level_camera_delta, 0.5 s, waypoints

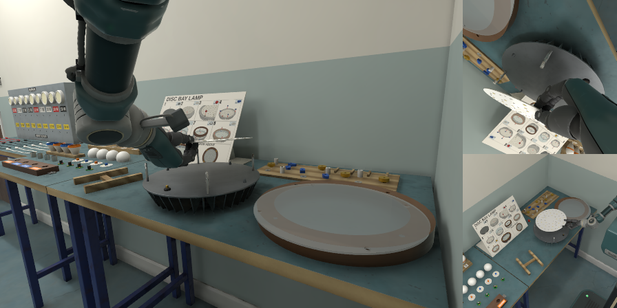R -95 75 575, 33 -22 92, 7 98 21, 0, tips 17 60 120, 23 72 125, 7 74 124, -10 43 56, -22 42 51. Base. Camera 249, -1 21 98, 100 5 0

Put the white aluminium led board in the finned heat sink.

R497517494495497502500t505531477i498482496m499482494r500499500l500500500 B500500500
